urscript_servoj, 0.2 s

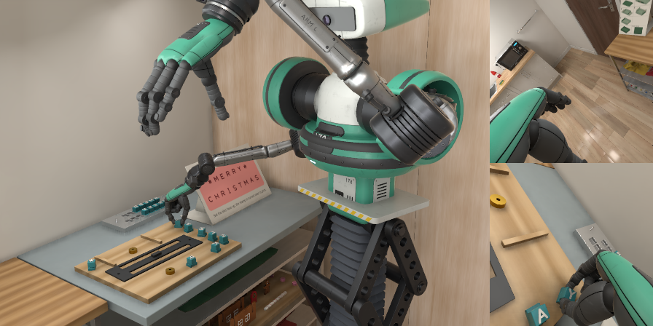R joints -46 27 41 108 31 -48 24, 218 -585 40, 0 0 -100, 74 -67 0, 5, tips 15 32 124, 16 60 125, 7 44 70, -10 40 61, -21 40 56. L joints 98 38 -50 75 62 -103 26, 562 248 575, 0 0 -100, -100 0 0, 96, tips 15 12 123, 21 -106 124, 4 -106 125, -13 -107 122, -28 -104 102. Torso joints 423. Base. Camera 875 902 728, -51 -81 -29, -84 54 -3
servoj([-0.7993, 0.4766, 0.7118, 1.8838, 0.5485, -0.8328, 0.4223]) # right
rq_move(243) # right
set_thumb([0.015, 0.032, 0.124]) # right
set_index([0.016, 0.060, 0.125]) # right
set_middle([0.007, 0.044, 0.070]) # right
set_ring([-0.010, 0.040, 0.061]) # right
set_little([-0.021, 0.040, 0.056]) # right
servoj([1.7157, 0.6583, -0.8793, 1.3060, 1.0871, -1.7914, 0.4569]) # left
rq_move(0) # left
set_thumb([0.015, 0.012, 0.123]) # left
set_index([0.021, -0.106, 0.124]) # left
set_middle([0.004, -0.106, 0.125]) # left
set_ring([-0.013, -0.107, 0.122]) # left
set_little([-0.028, -0.104, 0.102]) # left
set_torso([0.423])
set_base([0.000, 0.000, 0.0000])

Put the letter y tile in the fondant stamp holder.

rq_move(255) # right
set_thumb([0.017, 0.049, 0.118]) # right
set_index([0.019, 0.044, 0.119]) # right
set_middle([0.007, 0.044, 0.067]) # right
set_ring([-0.010, 0.040, 0.058]) # right
set_little([-0.021, 0.041, 0.054]) # right
set_base([0.000, 0.000, -0.0003])
